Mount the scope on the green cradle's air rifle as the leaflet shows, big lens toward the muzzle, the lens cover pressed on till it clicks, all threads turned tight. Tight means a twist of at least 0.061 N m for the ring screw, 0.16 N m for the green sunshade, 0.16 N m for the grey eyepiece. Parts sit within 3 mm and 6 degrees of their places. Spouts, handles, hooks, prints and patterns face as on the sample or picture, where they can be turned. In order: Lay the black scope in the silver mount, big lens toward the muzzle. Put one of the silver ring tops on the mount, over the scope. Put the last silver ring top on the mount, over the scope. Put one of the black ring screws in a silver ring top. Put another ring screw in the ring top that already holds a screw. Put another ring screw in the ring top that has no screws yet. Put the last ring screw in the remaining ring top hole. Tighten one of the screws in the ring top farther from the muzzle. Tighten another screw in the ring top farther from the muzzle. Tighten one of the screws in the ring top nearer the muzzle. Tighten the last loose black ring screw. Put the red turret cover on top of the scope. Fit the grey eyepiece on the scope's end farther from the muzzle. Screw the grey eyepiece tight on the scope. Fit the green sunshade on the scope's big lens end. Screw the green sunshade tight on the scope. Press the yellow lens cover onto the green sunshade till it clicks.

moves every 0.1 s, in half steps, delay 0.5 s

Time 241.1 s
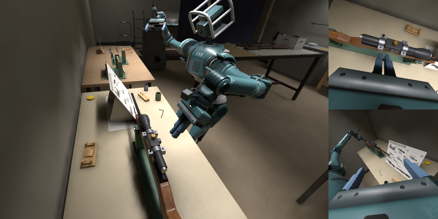C533 R486541555484537408402508520110e518573654 L517592347447583480463499593007e604566401

hold
L493504497e498490502
L485508494
L472510490
L464518488
L463520486500498498500
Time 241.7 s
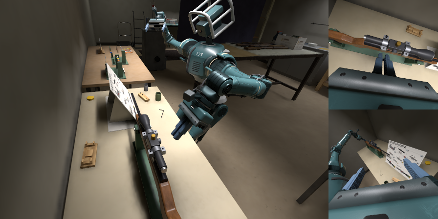C533 R486541555484537408402508520110e518573654 L517592346448583479462500593007e604566401

L467518487
L476516492
L489512496
L496510499
